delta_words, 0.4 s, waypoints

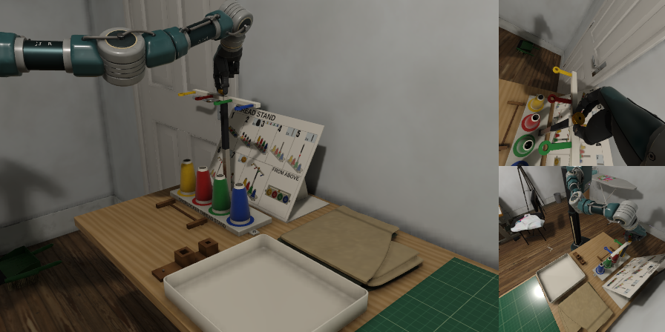R -79 232 1259, 1 100 0, -28 0 96, 20, tips 15 29 124, 24 65 125, 6 64 125, -10 43 56, -22 42 51. Base. Camera 1384, -1 35 94, 100 2 0

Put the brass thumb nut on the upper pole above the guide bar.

R left 1 up 1 near 1 cw 32 close 15t503520493i498488496m500490496r500500500l500500500 B500500500
